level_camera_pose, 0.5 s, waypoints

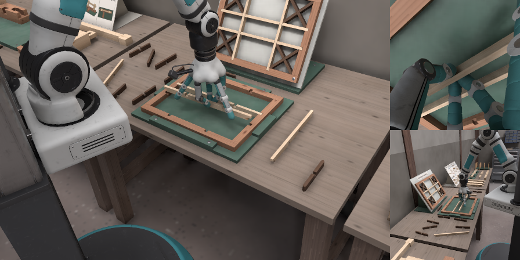R -15 711 1000, 2 100 -2, 61 0 79, 5, tips 0 -11 146, 100 -32 140, 6 8 146, -6 8 146, -100 -33 140. Base. Camera 769, -5 63 77, 100 8 0
R496678500502600498561500579005t500500500i500500500m500500500r500500500l500500500 B500500500

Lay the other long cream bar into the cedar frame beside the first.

R496682500503600498561500579000t500519487m489485488r511485488l499500500
